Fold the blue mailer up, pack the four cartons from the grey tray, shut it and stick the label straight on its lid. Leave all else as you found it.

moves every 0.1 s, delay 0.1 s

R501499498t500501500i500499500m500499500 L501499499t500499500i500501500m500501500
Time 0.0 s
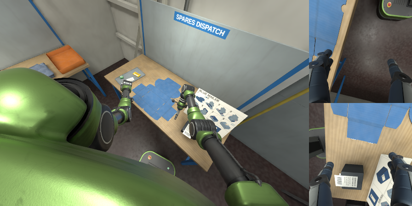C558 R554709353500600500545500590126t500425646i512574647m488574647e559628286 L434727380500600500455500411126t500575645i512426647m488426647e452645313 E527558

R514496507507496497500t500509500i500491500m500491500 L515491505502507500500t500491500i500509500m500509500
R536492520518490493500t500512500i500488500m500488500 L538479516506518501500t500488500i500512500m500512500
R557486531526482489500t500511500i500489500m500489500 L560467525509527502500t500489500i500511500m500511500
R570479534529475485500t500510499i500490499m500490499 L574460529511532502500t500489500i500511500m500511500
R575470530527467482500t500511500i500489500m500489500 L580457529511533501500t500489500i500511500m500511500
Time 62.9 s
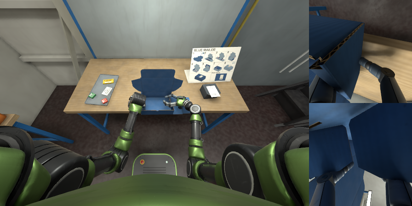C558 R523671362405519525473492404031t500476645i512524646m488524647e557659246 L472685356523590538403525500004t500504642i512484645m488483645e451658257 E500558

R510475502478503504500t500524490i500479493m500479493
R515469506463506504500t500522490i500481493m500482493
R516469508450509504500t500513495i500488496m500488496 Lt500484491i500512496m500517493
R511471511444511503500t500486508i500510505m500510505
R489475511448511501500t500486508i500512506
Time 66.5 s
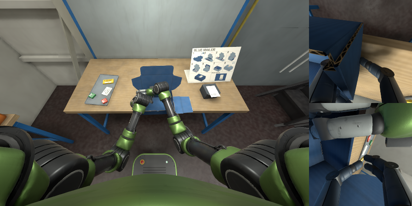C558 R469666370411542515455418464002t500497641i512516646m488515647e542651279 L473686356514592538401516498004t500504643i512484645m488483645e452657258 E500558

Rt500466508 L500496500501500500500
Rt500464508
Rt500463507
Rt500462507
Rt500461506
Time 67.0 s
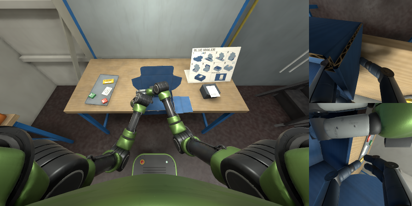C558 R469666370411543515455418464007t500492643i512516646m488515647e542651279 L473686356514591538401516498003t500504642i512483645m488483646e452657259 E500558

Rt500461506
R500516498
R500511498
R500506497t500463505 L500496499
R501506493497502502500t500464504 L500496495500502500500
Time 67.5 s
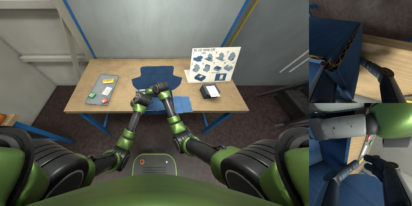C558 R469665370411543515455419464012t500487645i512516646m488515647e542651279 L473686356513591538401515498003t500504642i512483645m488483646e452657259 E500558

R503508490498504502500 L499496491500504500500t500483492
L499496491500504500500
R504511492t500473502
R503511494498501501500t500474502 L499496494
Rt500475502 Li500516493m500521490
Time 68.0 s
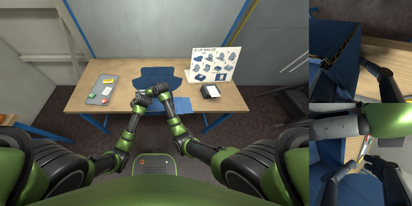C558 R469663367411542518454418465020t500479647i512516646m488515647e543652276 L473686354515591538401515501003t500503643i512482646m488482646e452658256 E500558

Rt500476501
Rt500477501 Lt500485491m500520490
Rt500478501 L501496498500500499500t500493496i500508497m500510496
Rt500479502 L503496498500499499500t500501500i500499500m500499500
R503511498t500480502 L505496498500498498500t500502500i500498500m500498500
L507496498500497498500t500502500i500497500m500497500
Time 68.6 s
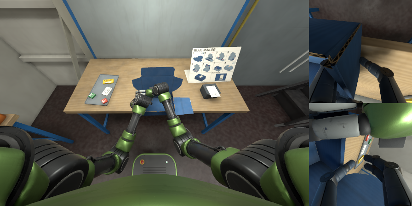C558 R469664367411542518454418465020t500479646i512516646m488515647e543652276 L474686354515591538401516501007t500505644i512482646m488481646e452658256 E500558

Rt500481502 L509498499500497499500t500502499i500496500m500496500
Rt500482502 L509499500500497499500t500513500i500491500m500491500
Rt500483502 L508499500t500520500i500489501m500490501
Rt500483503 Lt500521500i500493501m500494501
Rt500484503 L500488498499501498500t500513500i500499500m500499500
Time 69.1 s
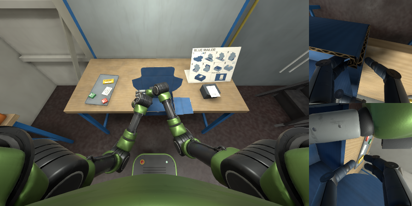C558 R469664368411542518454418465019t500480646i512516646m488515647e543652276 L477685354515591539402517497033t500522645i512472646m488472647e453658258 E500558

Rt500484503 L494470494498505495500t500502500i500503500m500502500
R503503497t500484503 L490451492498514492500i500503500
R502491497t500484503 L488439491498523490500
R502479497t500485502 L484444493498526482500
R503468498t500489501 L479459496496523471500
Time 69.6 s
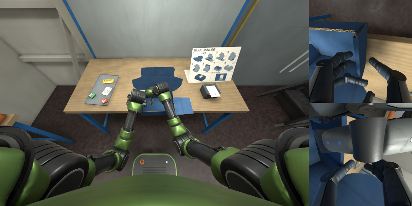C558 R470663367411542518454418466024t500474648i512516646m488515647e543652276 L474670351528590533404526512038t500528645i512474646m488473647e452657258 E500558

R521468497500499501500t500501499 L480476498496515470500
R550479493500498501500t500513498 L485488498497508478500
R577492490499497501500t500515497
R594500487499497502500 L499497498
R600504486498499503500
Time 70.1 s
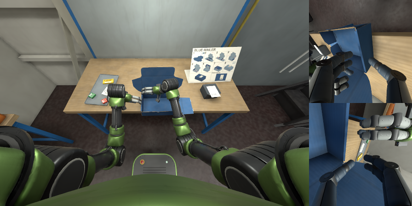C558 R485654365411542516455417467020t500479646i512516646m488515647e547653275 L469662350558578522419553526038t500528645i512474646m488473647e448657261 E500558

R601508484497502506500
R600511483495505508500t500501500
R599513481494507510500
R598516480493509510500
R598518478492509511500
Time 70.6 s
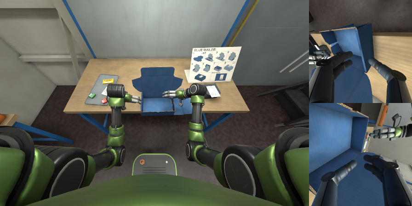C558 R524658360408534518462412473016t500483645i512516646m488515647e559656266 L469662350559578522419553526038t500528645i512474646m488473647e447657261 E500558

R595521474492510511500
R592525468492511512500
R584531460491513513500
R575537452490514515500
R567542445489515516500
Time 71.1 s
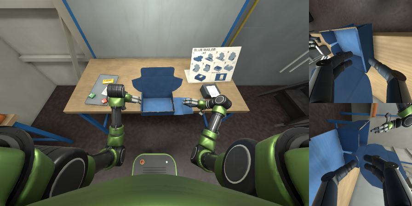C558 R560667349407522529474404489016t500483645i512516646m488515647e565657259 L469662350559578522419553526038t500528645i512474646m488473647e447657261 E500558

R561545441489516516500
R547537450491513513500
R528524467494509508500
R512511484
hold
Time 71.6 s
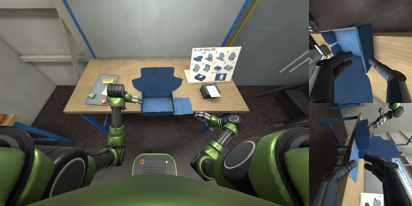C558 R580680331410510543491400504016t500483645i512516646m488515647e564658251 L469662350559578522419553526038t500528645i512474646m488473647e447657261 E500558

hold
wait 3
R500499499 L499499498
R501499498 L498499498
hold
hold
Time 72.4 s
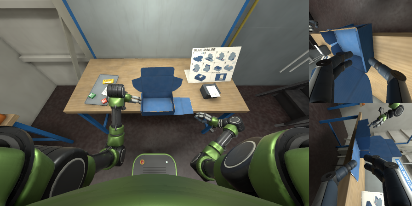C558 R581681330411510544491401505016t500483645i512516646m488515647e564658250 L469662350559578522419553525038t500528645i512474646m488473647e447657261 E500558

hold
R499502499t500499500i500501500m500501500 L504500500500501500500m500501500
R500515499501500502500t500492500i500509500m500509500 L524501505498507502500t500496501i500505500m500505500
R501531498502501504500 L549503512497513504500
R503544498503502506500 L568505517495517505500t500496500
R503550499504502506500 L575509518495517505500m500502499
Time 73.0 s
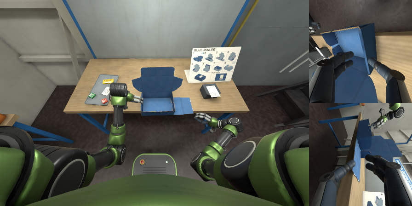C558 R582685330410508544493400504027t500477646i512521647m488521647e565658250 L475662351558579518420553529032t500526646i512477646m488477647e449656265 E500558

R500546505503502505500 L568521515493510503500t500493498i500505499m500506499
R496539511502502504500 L556535512491501502500t500498500i500501500m500502500
R491527520 L541546508490493501500t500495499i500504499m500504499
R488517524 L529551506491489500500t500502501i500498501m500498501
R490508520 L517547503494491499500
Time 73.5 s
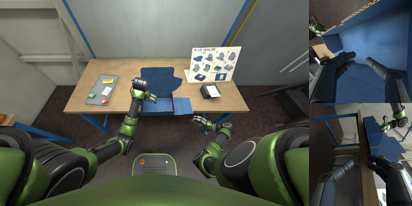C558 R581701333411500546501400500033t500475646i512525647m488524647e568657253 L499672357556583503421552532023t500521645i512481646m488481646e457652275 E500558

R493500512 L508540501496494499500
R494483505 L502526499i500499500
R493466503500500498500 Lm500499500
R491452504498498495500
R489445507496496492500 L500506498500500500500t500506502
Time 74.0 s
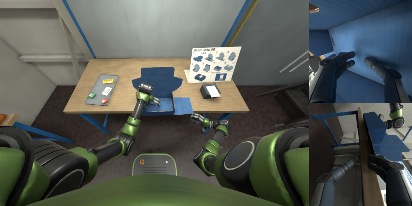C558 R578700339411500546500400500033t500475646i512525647m488524647e568657255 L504685359556583503419554523021t500517644i512479647m488479647e458652275 E500558

R485445513495491488500 Lt500508503
R481448519495487486500 Lt500510504
R475454525499483486500 Lt500512504
R468460528502481487500 Lt500513504
R462466531503482491500 Lt500514504
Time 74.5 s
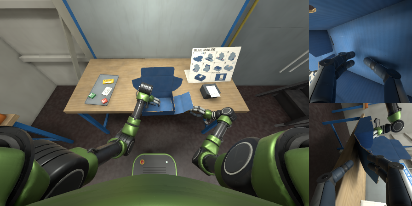C558 R572680344408516535484401504032t500475646i512524646m488524646e568657257 L504685359556583503419554523020t500516643i512479647m488479647e458652275 E500558

R457472531502484494500 Lt500515505
R454478530501484497500 Lt500516505
R453484528501485498500 Lt500517505
R451489522500489494500i500502501 Lt500518505
R451494514499496487500 Lt500519504
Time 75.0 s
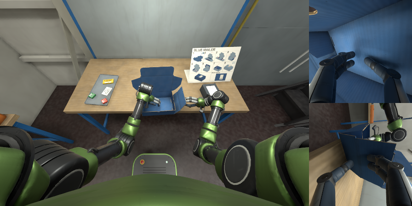C558 R556670355404524513475403497032t500475646i512523646m488524646e569654270 L504685359556583504419554523021t500517644i512479647m488479647e458652275 E500558

R455498505500505476500 Lt500520504
R461501498502512467500 Lt500521504
R471502494506513460500 Lt500522504
R478504493509512456500i500502501 Lt500522504
R482505494511509454500 Lt500522504
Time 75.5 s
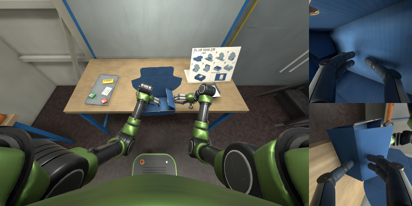C558 R540669358417552517446416498032t500475646i512523646m488524646e561655269 L504685359556583504419554523023t500519644i512479647m488479647e458652275 E500558

R486507494512508452500 Lt500523504
R488509495512506452500 Lt500524504
R490512494510504452500
R492519494508502457500i500497500 Lt500525504
R494527494505501462500i500495500 Lt500526504
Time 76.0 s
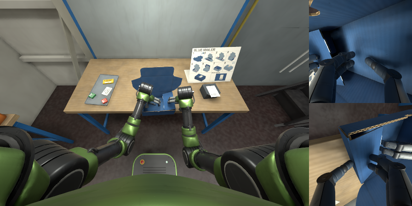C558 R536673356465587535407464496035t500474646i512529647m488524646e553657261 L505685359556583504419554523023t500519645i512479647m488479647e458652276 E500558

R496532495503500473500i500495499
R499533495501500483500i500494499 Lt500527504
R500526496 Lt500528504
hold
Ri500496500 Lt500529504
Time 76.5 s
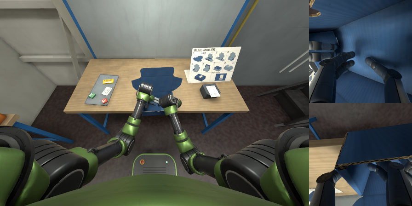C558 R535683355497592540400499496034t500474646i512525647m488524646e551658256 L505684359556583503419554523023t500519645i512479647m488479647e458652276 E500558

hold
Lt500530504
Ri500497499 Lt500530503
Ri500498499
R501501501m500495500 Lt500531503
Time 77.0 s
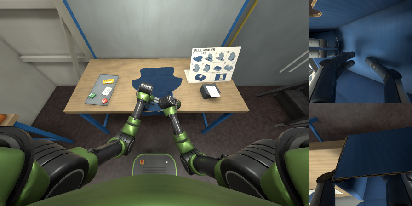C558 R535685354498592540400500496033t500474646i512524647m488524646e551658256 L505684359556583503419554523024t500520645i512479647m488479647e458652276 E500558

R501500502500499501500i500499500
R502500504500498502500i500500501 Lt500531503
R503500505500497503500i500500501m500499500 Lt500532503
R503500504499498504500t500511497i500492498m500493498
R503500503499498506500t500521492i500483494m500485494
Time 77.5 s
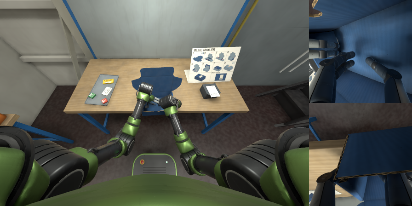C558 R536685355496592539400498494032t500474646i512525647m488521647e551658256 L505684359556582503419554523025t500521645i512479647m488479647e458652276 E500558

R503499502499499507500t500526488i500478491m500479491 Lt500532502
R502499501499500508500m500481492 Lt500533502
R502498501499500508500t500522490i500480493m500480493
R502498500499500508500i500483494
R501497500499500508500t500519492m500484494 Lt500532502
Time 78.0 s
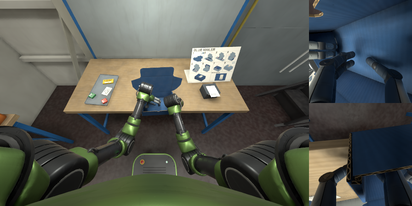C558 R537685356487592538401489493013t500484642i512515644m488514644e552658256 L505684359556583503419554523026t500522645i512479647m488479647e458652276 E500558

R501497500499500508500t500518493i500489496m500488496
R501497500499500508500m500487495
R502497500499500508500i500489495
R501497500500500507500t500518491i500487494m500484493 Lt500530503
Ri500486494m500483493
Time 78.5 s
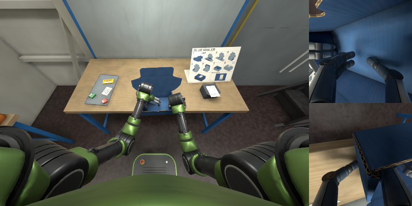C558 R537685356477590536403478493004t500489642i512509643m488511645e553658256 L505684359556583503419554523027t500523645i512479647m488479647e458652276 E500558

R500497500500500502500
Lt500529503
Rt500518492i500485493m500482492
hold
hold
Rt500519491i500484492 Lt500529503
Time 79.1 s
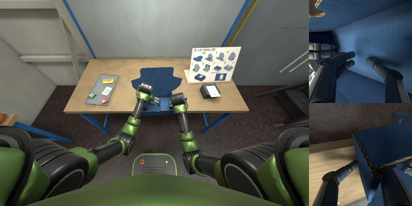C558 R538685356473589536404474493004t500489643i512509644m488511646e554658255 L505684359556583503419554523027t500523645i512479647m488479647e458652276 E500558

hold
Lt500528503
L498508498t500511503i500504500m500505500
L497494498499499500500t500499501i500505500
Rt500518491i500483491 L496477500499497498500t500497501
L498457502502496490500t500499500i500501500m500501500
L501443506506496480500t500493498i500504499m500505499
R500500497t500516493i500484492m500484493 L511441509510496472500t500489496i500507497m500508497
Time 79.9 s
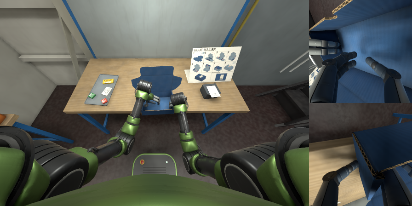C558 R538684355473589536404474493004t500489643i512509644m488511646e554658254 L504676359560580505421558521020t500520646i512483647m488483647e458652275 E500558

Rt500510496i500488494m500488495 L523446512511496468500t500498499i500501499m500502499
L541458516512496469500t500501501i500498501m500498501
Ri500488493 L555470518511497473500
L563483517509498481500m500497501
L565493514506498487500
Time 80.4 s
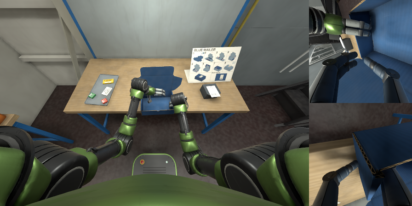C558 R538685355473590536404474493005t500488643i512509644m488511646e554658254 L518658366584550519447580528015t500517645i512484646m488485647e456652275 E500558

L563500511
L559505508
L543508505
L525512502
L509517500
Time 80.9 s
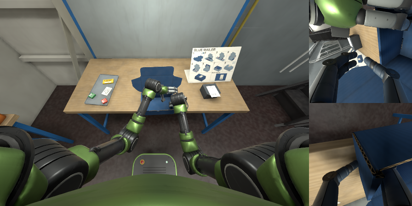C558 R538685355473590536404474493005t500488643i512509644m488511646e554658254 L540658370588542522453583530016t500517645i512484647m488484647e463650279 E500558

Rt500510496i500487492m500489495 L501522499
L498526499
L498526499
R499500499500500498500 L498521499
R498500499501500495500 Lt500508503
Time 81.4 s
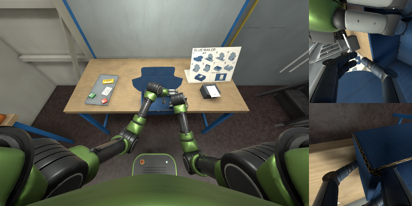C558 R538685356473590536404474493005t500488643i512509643m488510646e554658255 L541666371588542522453583531007t500508642i512484647m488484647e464650278 E500558

R497500500501500492500t500513495i500485492m500488495 Lt500514505
R497500500501500491500t500516493i500483491m500487494 Lt500518506
Rt500519491i500482489m500485493 Lt500521507
Rm500486494 Lt500524507
Lt500527508
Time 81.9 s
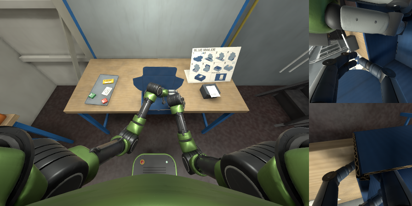C558 R538685356482591537402483493004t500487644i512508643m488508645e553658255 L541667371588542523453582531003t500504641i512484647m488484647e463650278 E500558

Rm500487494 Lt500529508
Lt500531508
Lt500532507
Lt500534507
R499500500499500500500 Lt500535506
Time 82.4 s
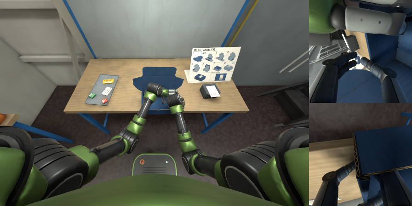C558 R538685356482591537402484493004t500487644i512508643m488508645e553658256 L541666372588542523453582532007t500509643i512484647m488484647e464650279 E500558

Lt500536506
Lt500537506
Lt500537505
R499500500500500500500 Lt500537505
hold
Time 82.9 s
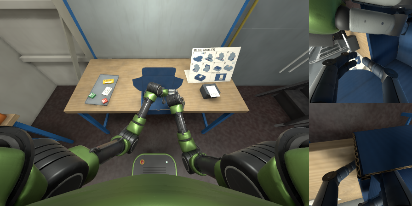C558 R538685357483591537401484493004t500488643i512508643m488509645e553658257 L541666372588542523453582532011t500512644i512484647m488484647e464650279 E500558

Ri500481489 Lt500536505
Lt500536505
Lt500537505
hold
L500516500
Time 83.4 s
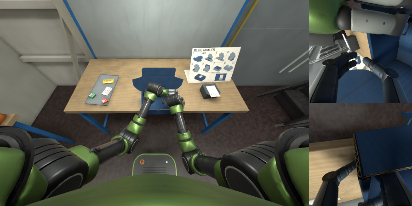C558 R538685357483591537401484493004t500488643i512508643m488509646e553658257 L541665371588542523452582532013t500514645i512484647m488484647e464650279 E500558

hold
L500511500
L501505501
R499500509t500518492i500480487 L501503510
R499500522 L501504523
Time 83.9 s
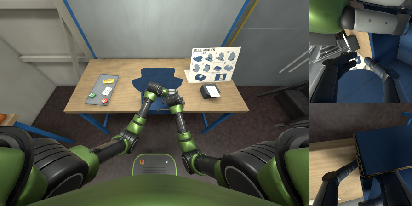C558 R538685357483591537401484493004t500488643i512508643m488509646e553658256 L541664371588542523452582531017t500519646i512484647m488484647e464650279 E500558

R500500534t500517493 L500507535t500529502
R500500542t500511496i500485491m500492496 L499509541t500526502
R500500544t500510497i500486492 L498510543t500523501
R500500544 L499510543t500521501
R500500534m500492497 L499510534t500519501
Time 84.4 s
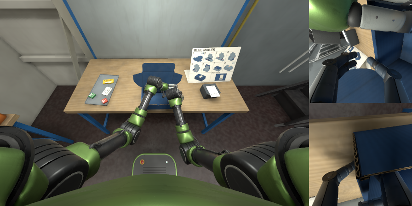C558 R537685370483591537401484493004t500488644i512508643m488509646e551656267 L541663384588542522453582531023t500524648i512484647m488484647e466645288 E500558

R500500521 Lt500518502
Lt500517502
L499509502t500516502
R500500501t500512496i500485492m500490496 Lt500515502
Rt500510496i500486492m500492496 Lt500514502
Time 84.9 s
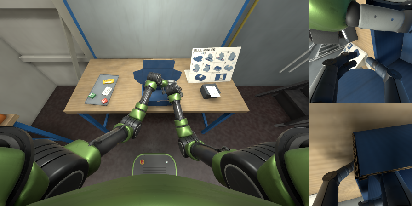C558 R537685376483591537401484493005t500488644i512508643m488510646e549654274 L541663391588542522453582531022t500523647i512484647m488484647e468640295 E500558

Rt500507498i500491495m500495498 Lt500512502
R499500501500501501500t500501500i500498499m500499500 Lt500512502
R499499501500502501500t500499500i500501500m500501500 Lt500511502
R498499501500503501500t500497500i500502500m500502500 Lt500511502
R497499500499503501500t500497500i500503500m500504500 Lt500510502
R497499500500503501500t500495500i500506501m500507500 Lt500509502
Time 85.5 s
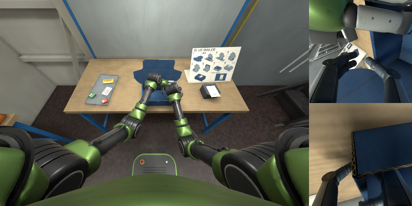C558 R537685376483591537401483495009t500485644i512510643m488511646e549654274 L541664391588542523453582531020t500521647i512484647m488484647e468640295 E500558

R497499500500503501500t500487500i500513502m500514500
Rt500485500i500512502 Lt500509502
R501495499499501501500t500491501i500510502 Lt500509501
R505479496498500504500t500498501i500506501m500504500 Lt500508501
R508461494497498507500 L500502498
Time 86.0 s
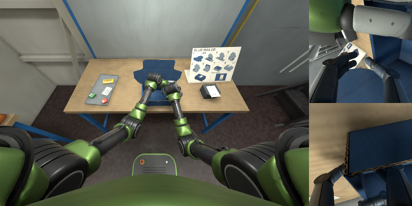C558 R536684376483591537402482499037t500470645i512524646m488525646e549653274 L541664391588542522453582531018t500519646i512484647m488484647e468640294 E500558

R510446494495495511500 L501491498
R512442495493491516500 L501479498t500508502
R519452497492488525500 L501468498
R522467498493487530500 L492464497500501499500t500497500
R519481498496491524500 L468474493500502500500t500492498
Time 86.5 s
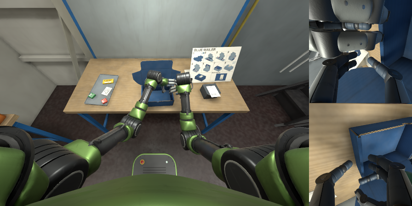C558 R540665374461588527408462492037t500472645i512526646m488526646e552651280 L541658390588542522453583530025t500526648i512484647m488484647e468640294 E500558

R511490498498495514500 L443486489500503500500t500492498
L423496485500503500500
L415501483499503501500
L413503482497501504500t500499500
L414504482494499508500t500499500
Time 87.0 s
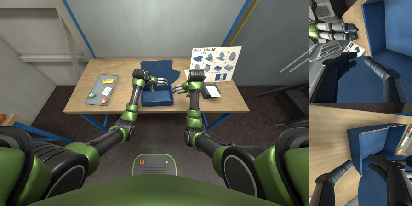C558 R544662373445581522416447488037t500472645i512526646m488526646e558650283 L517654386588543519453582531017t500518646i512484647m488484647e459644291 E500558

L415504481492497511500
L415505481491495513500
L415505480490494514500
L422504481490494513500
L446502487493496509500
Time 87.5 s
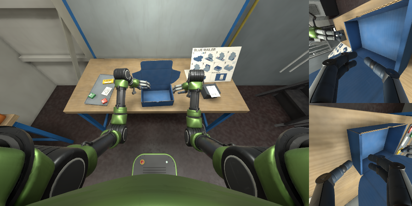C558 R544662373445581522416447488037t500472645i512526646m488526646e558649284 L483656378580558519440577520016t500517646i512484647m488484647e448647287 E500558

L471501492
L490501497498499503500
L497500499
hold
R500499499 L499499499500499500500t500501500i500498500m500498500
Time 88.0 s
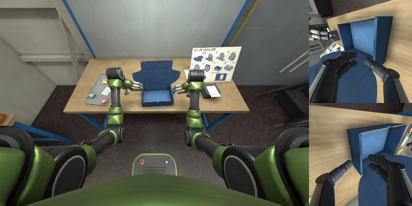C558 R544662373446581522416447488037t500472645i512526646m488526646e558649284 L473657376575563518434574514016t500517646i512484647m488484647e445648286 E500558

R506490500505500500500 L484504500500486495500t500510500i500490500m500490500
R516477501511499500500 L464510500500467488500t500518500i500482500m500482500
R524464503516499499500 L445514503500450481500t500525500i500476500m500475500
R527457505518499498500 L435515505499441477500t500526500i500474500m500474500
R521463505515500498500 L431513508499438475500
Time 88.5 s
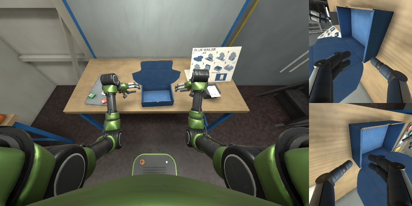C558 R549655374446578530416449482037t500472645i512526646m488526646e559650282 L462660377572554544443582492055t500537646i512465647m488465647e442651279 E500558

R513477503 L431512511498438474500
L431510514497438473500
L432508516496438472500
L433508518496438471500
L435509520496438470500
